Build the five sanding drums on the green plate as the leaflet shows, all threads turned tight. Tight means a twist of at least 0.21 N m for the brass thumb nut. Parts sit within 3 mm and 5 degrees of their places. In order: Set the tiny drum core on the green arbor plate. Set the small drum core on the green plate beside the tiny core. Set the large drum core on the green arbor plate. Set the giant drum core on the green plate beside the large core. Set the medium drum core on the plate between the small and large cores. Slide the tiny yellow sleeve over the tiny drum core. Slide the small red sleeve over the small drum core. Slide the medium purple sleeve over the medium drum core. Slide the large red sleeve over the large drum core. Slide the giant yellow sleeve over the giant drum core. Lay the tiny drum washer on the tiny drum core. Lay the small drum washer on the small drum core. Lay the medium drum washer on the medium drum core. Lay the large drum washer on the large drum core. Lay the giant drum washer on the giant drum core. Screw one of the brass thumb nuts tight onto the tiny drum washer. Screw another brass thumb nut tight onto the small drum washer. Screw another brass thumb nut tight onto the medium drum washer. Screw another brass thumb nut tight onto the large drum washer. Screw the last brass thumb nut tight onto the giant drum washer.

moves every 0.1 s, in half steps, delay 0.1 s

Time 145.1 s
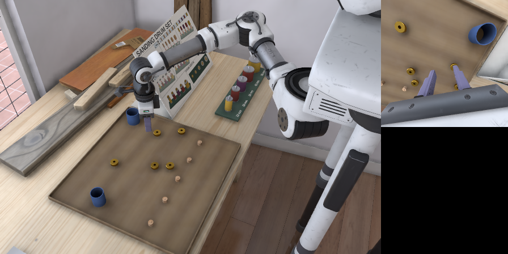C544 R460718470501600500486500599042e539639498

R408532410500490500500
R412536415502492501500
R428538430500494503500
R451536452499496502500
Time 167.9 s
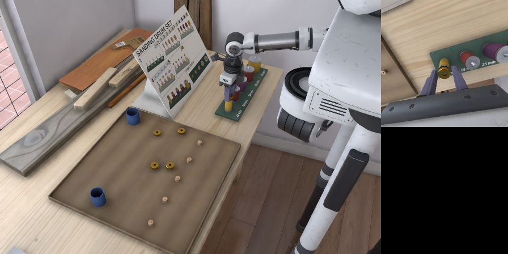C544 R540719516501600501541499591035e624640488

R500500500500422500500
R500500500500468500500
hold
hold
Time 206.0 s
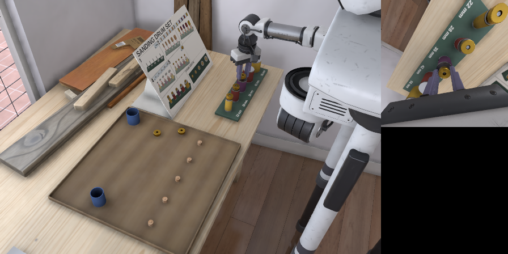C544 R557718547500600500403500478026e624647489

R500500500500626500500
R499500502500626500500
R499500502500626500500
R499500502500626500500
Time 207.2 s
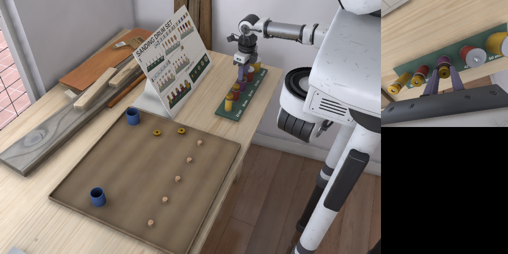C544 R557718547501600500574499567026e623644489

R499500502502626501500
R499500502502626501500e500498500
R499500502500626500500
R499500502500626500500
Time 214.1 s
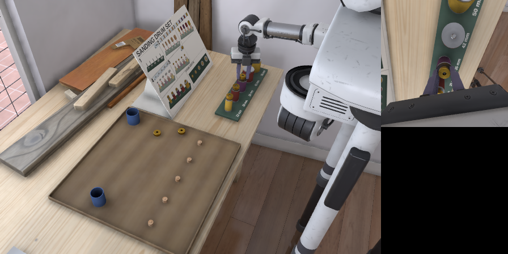C544 R557719547501600500597499476027e623644489

R499500502500628500500
R499500502500626500500
R499500502500626500500
R499500502500626500500
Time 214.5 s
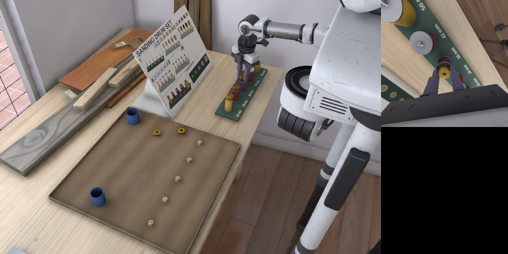C544 R556719547501600500553499415026e623644489

R499500502500628500500e500500500
R500500500500620500510
R500500500500578500508
R500500500500532500500
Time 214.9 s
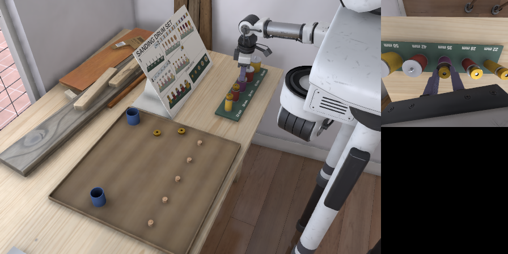C544 R556719547500600500468500405026e623643489

hold
R500500500500492500500
R500500500500450500500
R500500500500404500500
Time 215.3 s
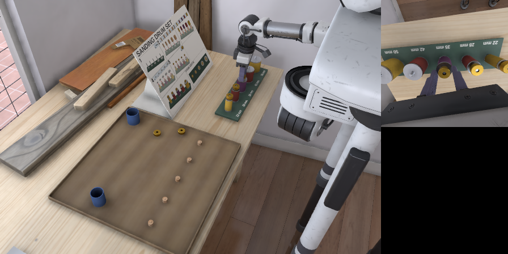C544 R556719547500600500478500403035e623643489

R502500501500380500500
R502500501500374500500
R500500500500374500500
R500500500500372500500
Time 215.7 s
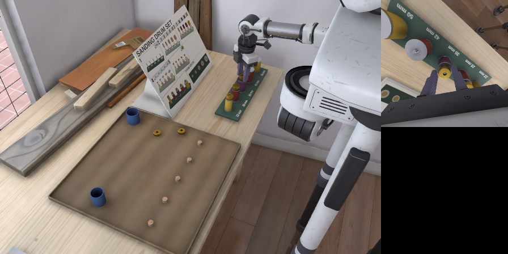C544 R557719547501600500559499420035e623644489

R500500500500372500500
R500500500500374500500
R500500500500374500500
R500500500502374501500e504512498
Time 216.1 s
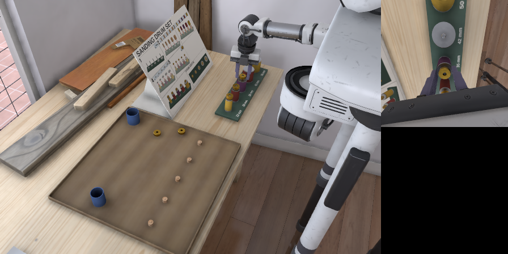C544 R557719547501600500600499495035e623644489

R500500500502374501500
R500500500500374500500
R500500500500372500500
R500500500500372500500
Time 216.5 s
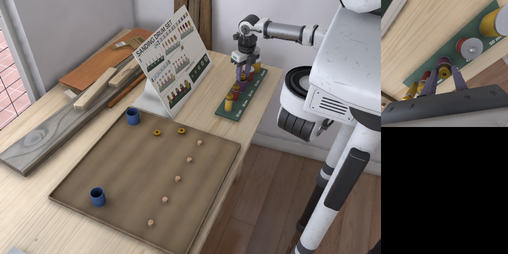C544 R556719547501600500567499574035e624646489

R500500500500374500500
R500500500501374498500
R500500500500374500500
R500500500500374500500
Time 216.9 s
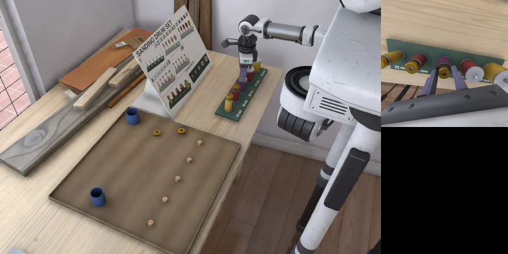C544 R557719547501600501485500599035e624646489

R500500500500374500500
R500500500500372500500
R500500500500372500500
R500500500500374500500e499508502
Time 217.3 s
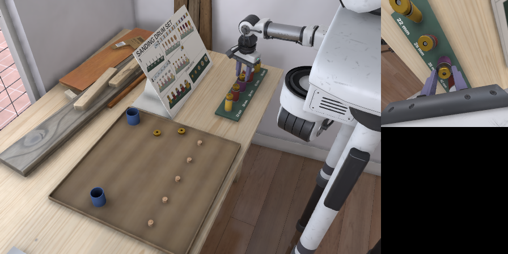C544 R557719547500600500414500550035e624647489

R500500500500374500500
R500500500500374500500
R500500500500374500500
R500500500500382500483
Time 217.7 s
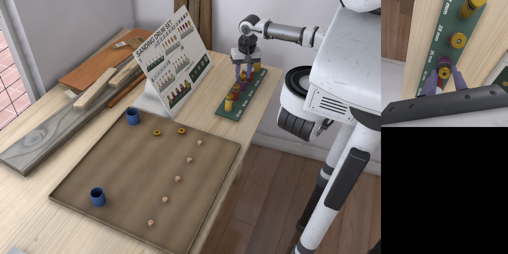C544 R557719547500600500406500465035e624648489

R500500500500422500500
hold
R500500500500494500500
hold
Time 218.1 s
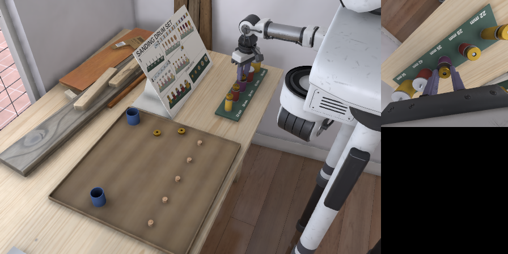C544 R556719547500600500423500436027e624648489

hold
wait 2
R500500500500550500500
R500500500500598500500e500500500
R500500500500624500500
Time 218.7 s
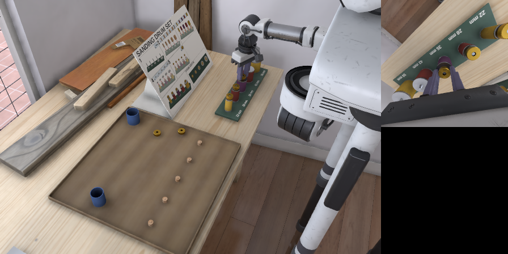C544 R556719547500600500417500444026e624648489

R500500500500626500500
R500500500500628500500e500500500
R500500500500626500500
R499500502500626500500
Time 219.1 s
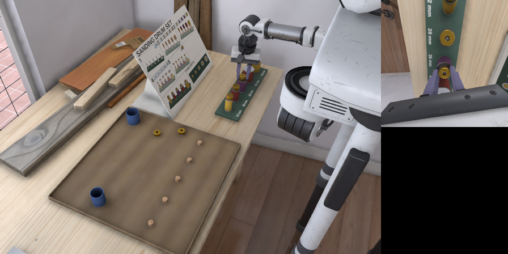C544 R557719547500600500408500539026e624647489

R499500502500626500500
R499500502500628500500
R499500502500628500500e500500500
R499500502500626500500
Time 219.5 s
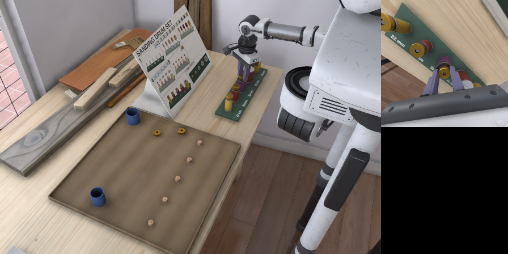C544 R557719547501600501471500596026e624646489

R499500502500626500500
R499500502500626500500
R499500502499628502500
R499500502499628502500
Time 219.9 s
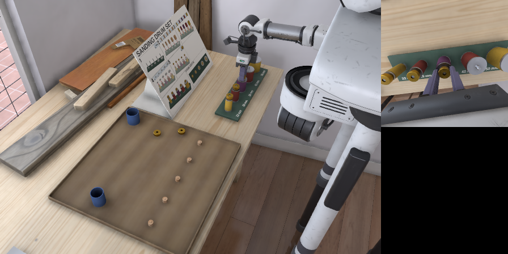C544 R557719547501600500556499583026e624646489

R499500502500626500500e500502500
R499500502500626500500
R499500502500628500500
R499500502500628500500
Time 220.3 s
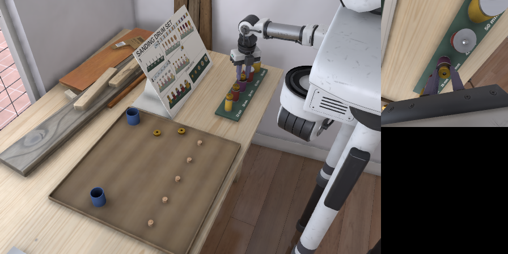C544 R557719547501600500600499509026e624645489

R499500502500626500500
R499500502500626500500
R499500502500626500500
R499500502500628500500
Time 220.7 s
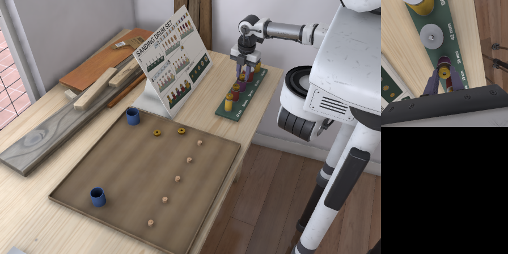C544 R557719547501600500570499429026e623644489

R499500502500628500500e500500500
R499500502500626500500
R500500500500618500510
R500500500500578500508
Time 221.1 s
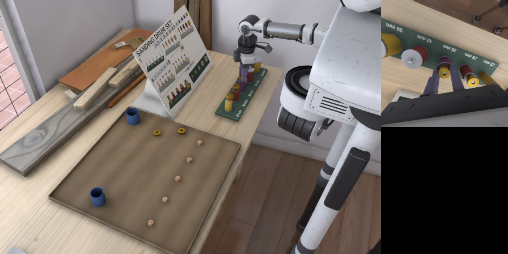C544 R556719547500600500490500401026e623643489

hold
R500500500500506500500
R500500500500492500500
R500500500500450500500
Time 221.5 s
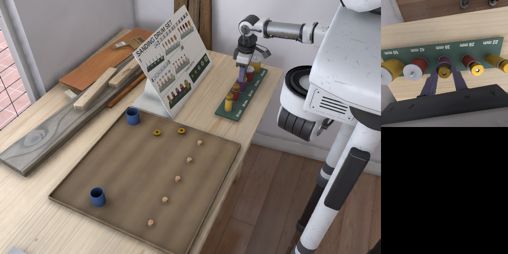C544 R556719547500600500466500406034e623643489

R500500500500404500500
R502500501500378500500
R502500501500372500500
R500500500500372500500
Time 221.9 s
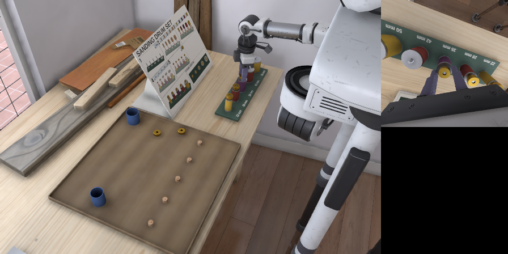C544 R557719547500600500531500405034e623643489

R500500500500372500500
R500500500500372500500e504514498
R500500500500372500500
R500500500500372500500
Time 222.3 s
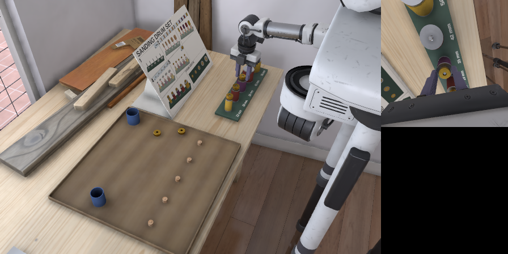C544 R557719547501600499593499464034e623645489

R500500500500370500500
R500500500502370501500
R500502500502372501500
R500502500500372500500
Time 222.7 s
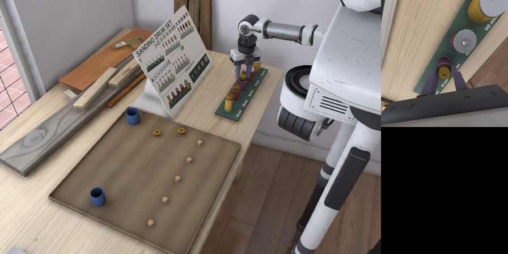C544 R557719547501600500586499551034e624646489

R500500500500380500483
R500500500500422500500
R500500500500468500500
hold
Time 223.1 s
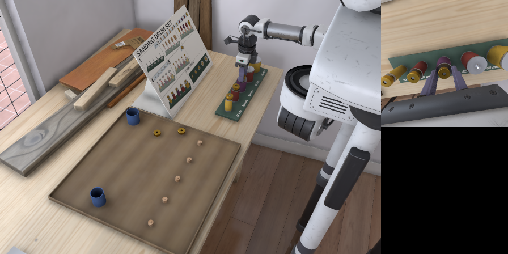C544 R557719547501600500535500594034e624646489

hold
hold
R500500500500508500500
R500500500500550500500
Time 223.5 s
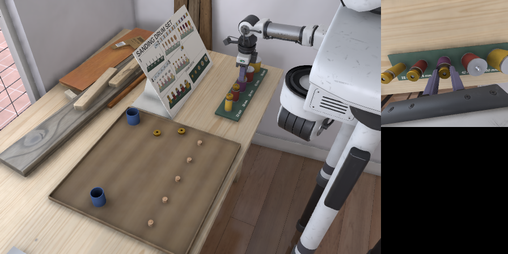C544 R556719547501600500534500594026e624646489

R500500500500596500500e500502500
R500500500500622500500
R500500500500628500500
R500500500500628500500
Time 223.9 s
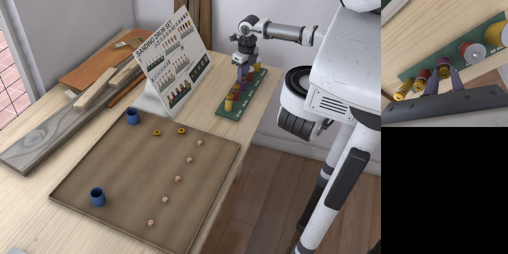C544 R557719547501600500584499554026e624646489

R500500500500628500500
R500500500500628500500
R500500500500628500500e500498500
R500500500500628500500
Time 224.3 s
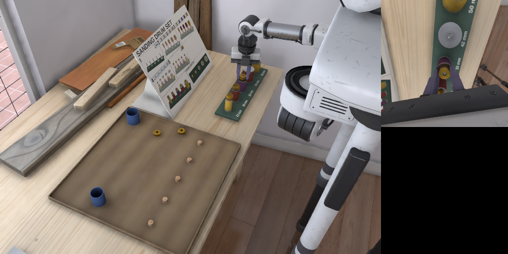C544 R557719547501600500595499468026e623644489

R500500500500620500500
R500500500500580500500
R497500500500536500500
hold
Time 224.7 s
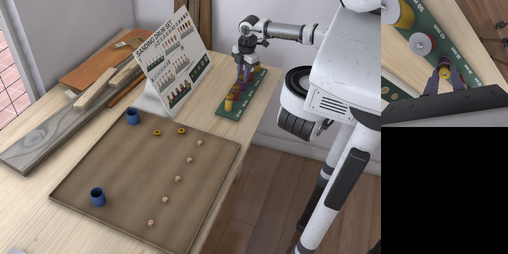C544 R557719547501600500555500416027e623644489

R499500502
R499500502500502500513
hold
hold
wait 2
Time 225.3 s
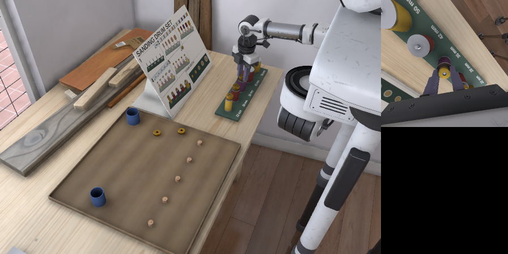C544 R556719547501600500553500415031e623644489

hold
R501496498
R495478493
R484458488500496500500
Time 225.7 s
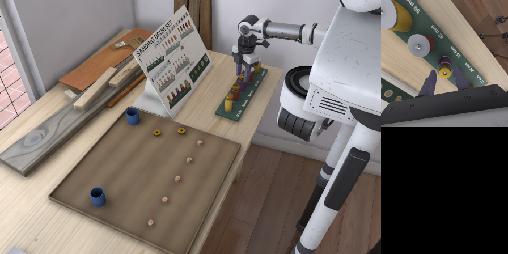C544 R556718547501600500553499415040e623643489

R453450466500478500500
R423456442500460500503
R401470425500444500500e467488520
R397484421500432500500e456500527
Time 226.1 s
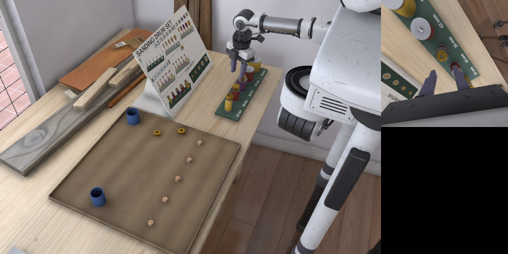C544 R545709539501600500567500426040e619638491

R393496419499422502500
R393500419498416499500
R395506417498412499500
R393510419500410500500
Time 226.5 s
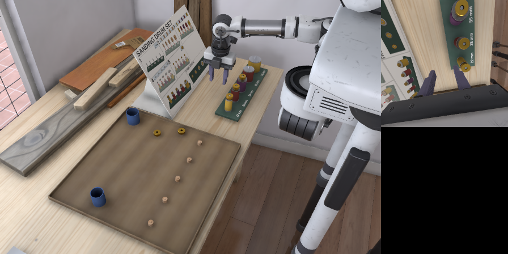C544 R524708522501600500596499473043e607639498

R393514419499408502500
R395518420499408502500
R395524420500410500500
R397528421500412500500
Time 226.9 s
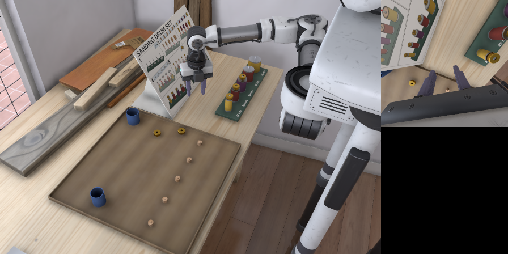C544 R505711508501600500596499529043e593641502

R397532421499418502500
R400540424499426502500e393534507
R408550430500436500500e393540500
R420558440500448500500
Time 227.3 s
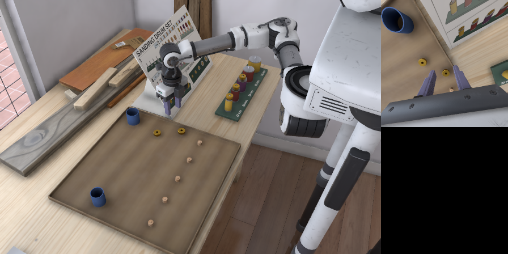C544 R481719490501600500559499581043e566648505

R445556460499466502500
R472546478500482503500
R491526493
hold
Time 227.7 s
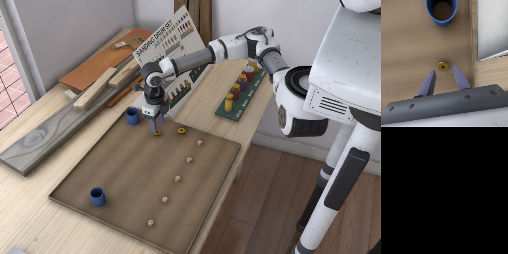C544 R471729483501600501540499592043e557653504

hold
hold
R500512500
R500524500
R500530500498500499500
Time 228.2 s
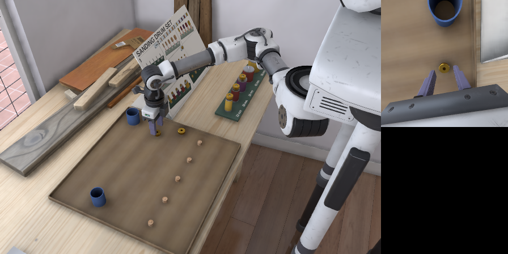C544 R471731483501600501540499592043e556654504

R500526500498500499490
R500518500
R500508500500500500460
R500502500502500501460
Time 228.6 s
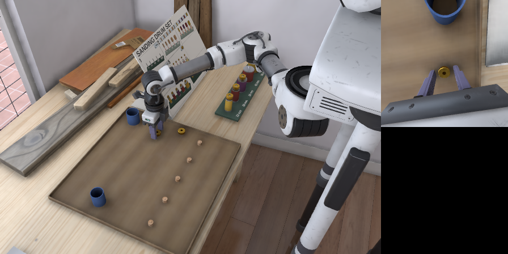C544 R471736483501600500540500592043e556656504

R500500500500500500460
R500500500500500500468
hold
hold
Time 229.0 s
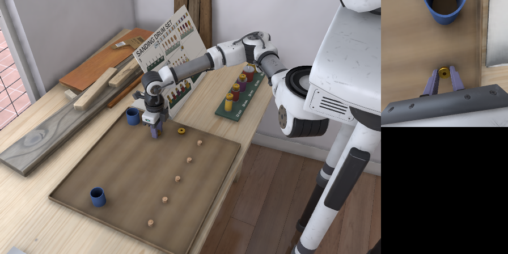C544 R471736483501600500540499592027e556656504

R502496501
R505476504
R513452513500496500500
R538438535500480500500
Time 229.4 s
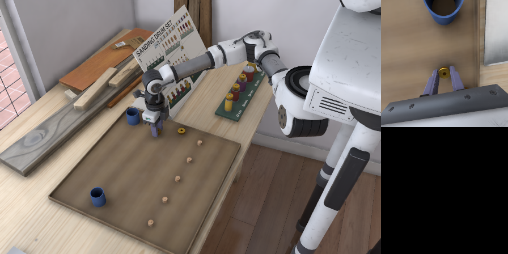C544 R472733483501600500540499592027e556655504

R569436562500462500500
R589444578500446500500
R597454584500436500500
R598462585500428500500
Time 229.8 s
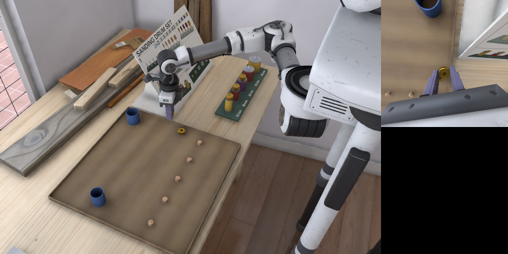C544 R488720498500600501506499600027e577646505

R600468586498420499500e605488486
R600472589501414498500
R602476590501410498500
R600478589500408500500
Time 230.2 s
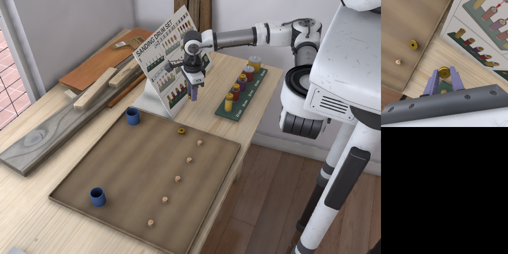C544 R509714516501600501450500587027e597643502

R602478588500406500500
R603482589500406500500
R603484589501406498500
R602488590501410498500
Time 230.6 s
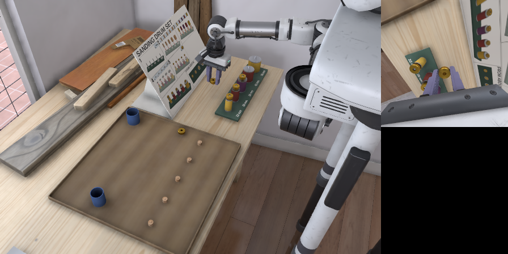C544 R530710533500600500408500539027e612642496

R602490590500414500500
R604494592500420500500
R602498590500426500500
R597506587501438498500
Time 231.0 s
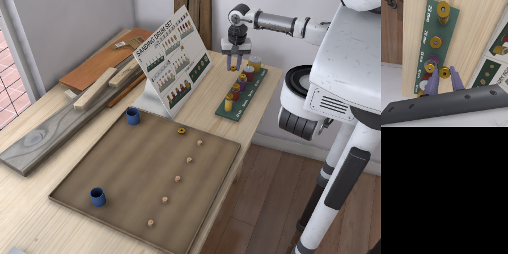C544 R551709552500600499401500484027e618643492

R591514579503450500500
R565524556503466500500
R537528534501482498500
R512520514
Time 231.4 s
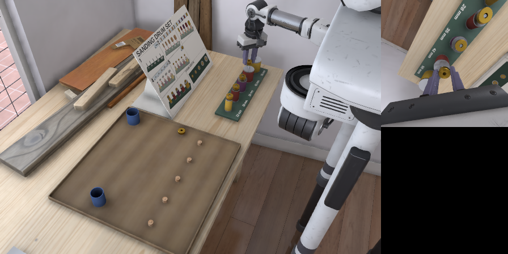C544 R565713564500600500409500459027e619647492

R502508504500498500500
hold
hold
R500500500
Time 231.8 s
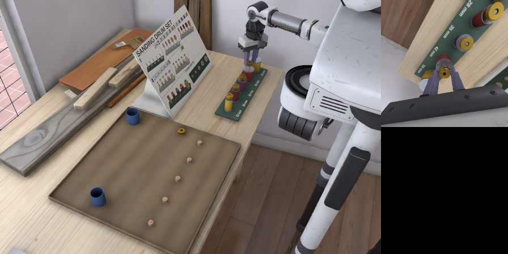C544 R566714564500600500409500458027e619647492

hold
R500502500
R498506499
R497510500
R497514500
R500516500
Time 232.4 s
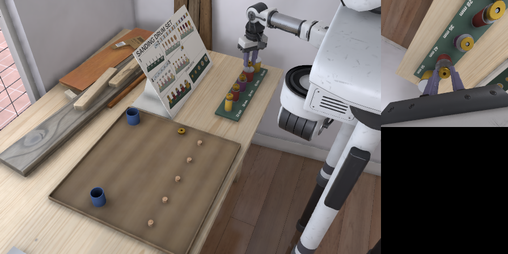C544 R565715564500600500409500459027e619648492

R500516500
R500514500
hold
hold
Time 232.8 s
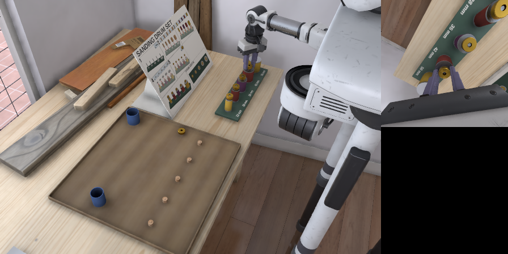C544 R565718564500600500409500459027e619649492

hold
R499502502501548498500
R499502502501598498500e500506500
R499502502500624500500
R499502502500626500500
